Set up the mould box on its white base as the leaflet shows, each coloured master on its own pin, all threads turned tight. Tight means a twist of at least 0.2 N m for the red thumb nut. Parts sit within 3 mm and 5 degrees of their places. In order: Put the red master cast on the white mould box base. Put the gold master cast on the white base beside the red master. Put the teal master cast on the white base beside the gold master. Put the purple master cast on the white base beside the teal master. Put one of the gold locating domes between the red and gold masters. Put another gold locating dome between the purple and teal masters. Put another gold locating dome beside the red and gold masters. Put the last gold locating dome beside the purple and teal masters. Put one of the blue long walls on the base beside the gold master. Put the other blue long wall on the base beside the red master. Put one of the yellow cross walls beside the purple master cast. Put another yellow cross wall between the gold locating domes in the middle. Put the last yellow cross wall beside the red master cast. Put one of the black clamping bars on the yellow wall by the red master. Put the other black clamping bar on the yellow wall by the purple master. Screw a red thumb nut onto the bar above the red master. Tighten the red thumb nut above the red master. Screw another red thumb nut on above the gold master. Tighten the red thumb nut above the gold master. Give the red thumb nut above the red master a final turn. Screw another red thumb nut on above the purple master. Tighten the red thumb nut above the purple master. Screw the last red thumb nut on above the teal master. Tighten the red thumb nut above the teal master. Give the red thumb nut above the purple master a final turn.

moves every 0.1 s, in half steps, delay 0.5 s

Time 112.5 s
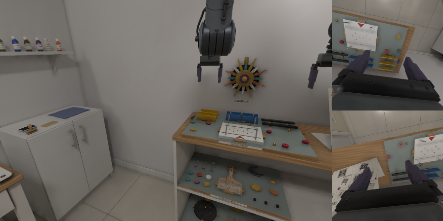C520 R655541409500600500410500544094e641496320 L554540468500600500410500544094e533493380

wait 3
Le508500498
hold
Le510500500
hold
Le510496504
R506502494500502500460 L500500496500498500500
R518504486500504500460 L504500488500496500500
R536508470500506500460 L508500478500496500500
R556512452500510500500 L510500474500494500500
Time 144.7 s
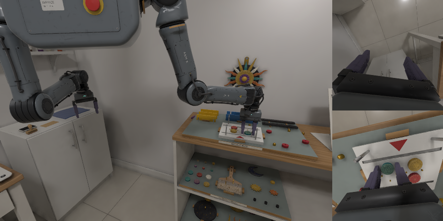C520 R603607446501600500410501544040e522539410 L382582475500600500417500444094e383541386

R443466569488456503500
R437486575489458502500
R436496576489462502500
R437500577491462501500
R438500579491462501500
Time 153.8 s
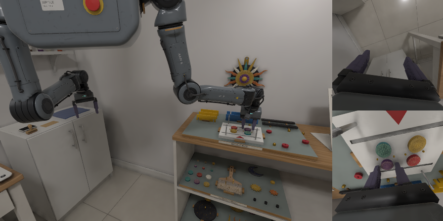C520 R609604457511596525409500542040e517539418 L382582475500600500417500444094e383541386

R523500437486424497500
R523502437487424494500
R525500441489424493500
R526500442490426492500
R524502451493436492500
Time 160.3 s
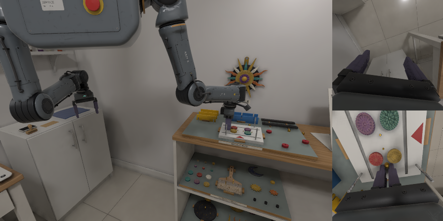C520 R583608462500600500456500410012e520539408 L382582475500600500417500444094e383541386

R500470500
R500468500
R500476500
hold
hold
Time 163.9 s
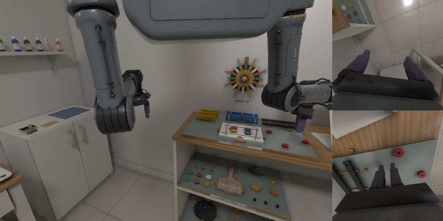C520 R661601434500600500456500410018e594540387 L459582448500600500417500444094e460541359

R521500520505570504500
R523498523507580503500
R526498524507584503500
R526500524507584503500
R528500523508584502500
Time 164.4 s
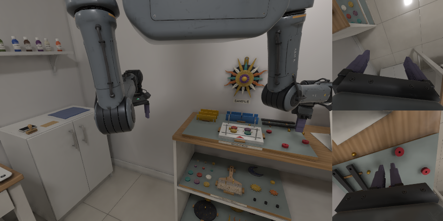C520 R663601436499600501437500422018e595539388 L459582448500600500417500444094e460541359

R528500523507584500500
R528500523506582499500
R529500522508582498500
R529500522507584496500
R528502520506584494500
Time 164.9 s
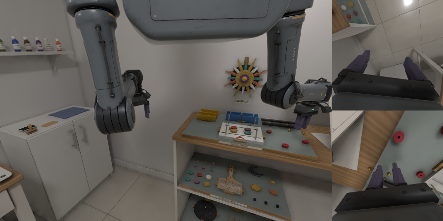C520 R669601442499600508401500483028e596539391 L459582448500600500417500444094e460541359

R527502519506584494500
R525504515505584492500
R523508514505584492500
R521512511502584492500
R517512509500584493500
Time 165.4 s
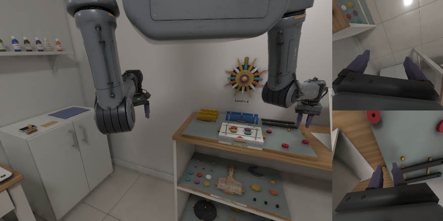C520 R677601448509599512420500560028e597538392 L459582448500600500417500444094e460541359

R515516505500582493500
R511518503500576493500
R504516500499558494500
R502510499498536497500
R499506498499518498500
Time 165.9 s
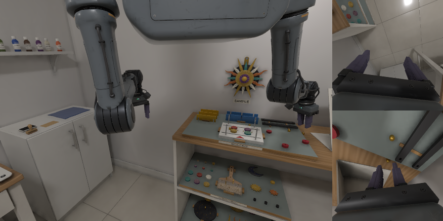C520 R684603452522597502490500599028e602536395 L459582448500600500417500444094e460541359

hold
hold
R503514498498498501500
R506528499
R506528499500498500500
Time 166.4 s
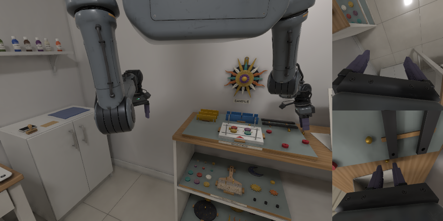C520 R686607452525596488543500590028e607531405 L459582448500600500417500444094e460541359

R505524497
R504520495
R504514500500500500472
R503508501
hold
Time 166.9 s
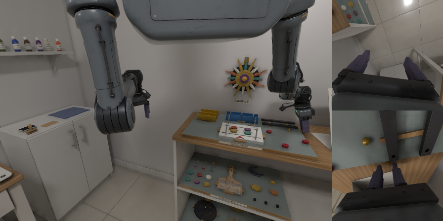C520 R687611452525596488544500590028e608530407 L459582448500600500417500444094e460541359

hold
hold
hold
hold
hold
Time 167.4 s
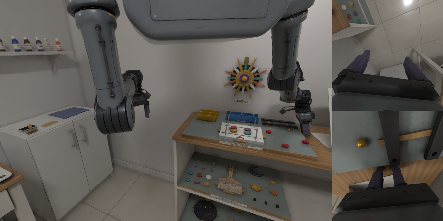C520 R688615451525596488543500590028e610529408 L460582448500600500417500444094e460541359

hold
Re508504482
Re514508464
Re516508460
R500500500e518506464
Re521502469
Re523498472
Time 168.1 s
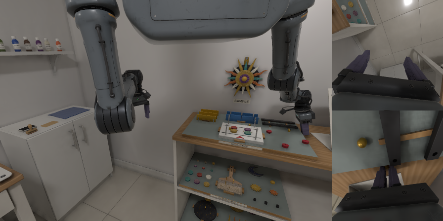C520 R688615451525596488543500590012e609529408 L459582448500600500417500444094e460541359

Re525494476
Re526490482
Re530486487
Re532484491
Re532482495
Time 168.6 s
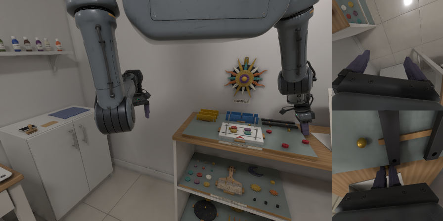C520 R688615451525596487543501590012e614530399 L459582448500600500417500444094e460541359

Re532478499
R500492500500496500500e528480497
R500478500500490500500
R497464502501472502500
R486450504499444503500
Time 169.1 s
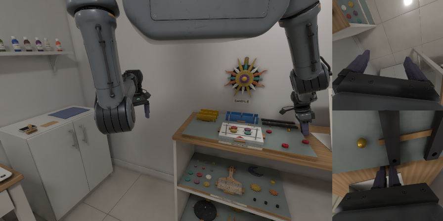C520 R688615451525596487543500590012e623526393 L459582448500600500417500444094e461541359

R471446506498426501500
R452458505500418500500e511498436
R433474505501414502500e513492436
R417488505499414503500e513490439
R406498507499414503500e521480446
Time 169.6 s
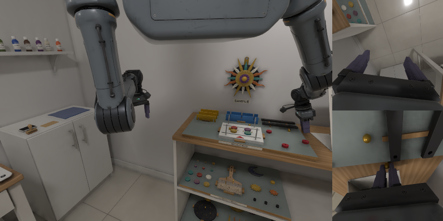C520 R687611452526596491533500594012e627524389 L459582448500600500417500444094e460541359

R401502505501412502500e528472453
R400500504501412502500
R399500502499414503500
R399502502499414503500
R400502504501414502500
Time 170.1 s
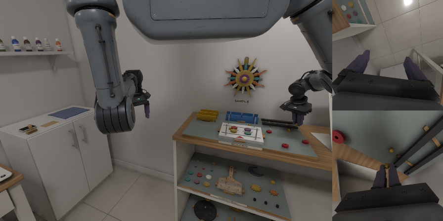C520 R672601453525596511457501590012e630523372 L460582448500600500417500444094e461541359

R399500502501412502500
R398500500501412502500
R398500500501414502500
R400500499500414500500
R403500497500416500500
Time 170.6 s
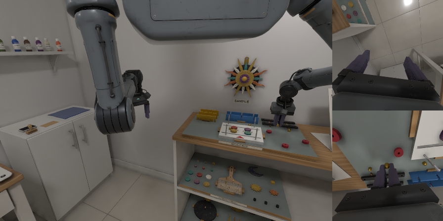C520 R644601454508596525404500529012e636516362 L459582448500600500417500444094e461541359

R407500497499418503500
R424502497499428503500
R450506497500450500500
R473506497500472500500
R490504499500488500500
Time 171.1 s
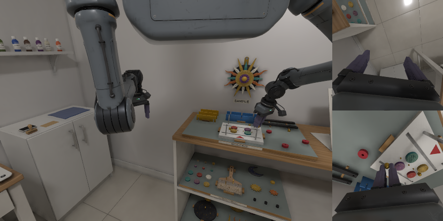C520 R616601454486596523414500448012e641512368 L459582448500600500417500444094e460541359

hold
hold
hold
R503508501
R504516502500502500500
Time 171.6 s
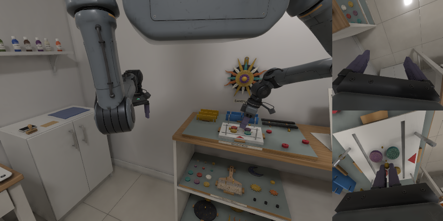C520 R598602453475596512456500410012e640514379 L459582448500600500417500444094e460541359

R501516502
R500516500
R500514500
R500510500
R500506500
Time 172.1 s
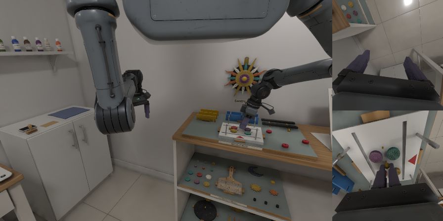C520 R599603454475596511457500410012e640514379 L459582448500600500417500444094e460541359

hold
hold
R500502500500500500510
R500502500500500500505
hold
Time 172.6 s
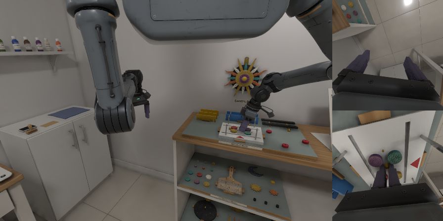C520 R599607454475596512456500410012e639515379 L459582448500600500417500444094e460541359

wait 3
R501494497
R502478499
R504472502506502494500
R505478504513504483500
R505484504518506475500
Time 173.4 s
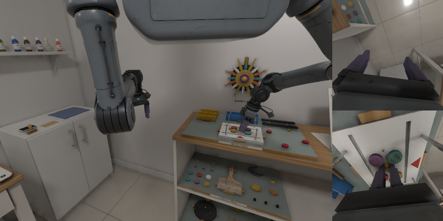C520 R599607454475596512456500410017e639516379 L459582448500600500417500444094e460541359

R506482506522506471500
R507480508522504471500
R506482506523504472500
R505484504519502477500
R504488500513502483500
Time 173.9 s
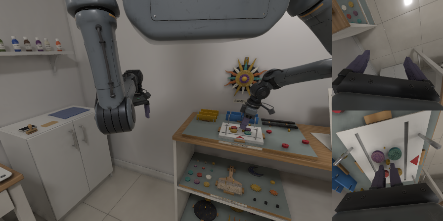C520 R600602454482597517455507411017e641513377 L460582448500600500417500444094e461541359

R504492502508500490500
R501498502502500496500
hold
hold
hold
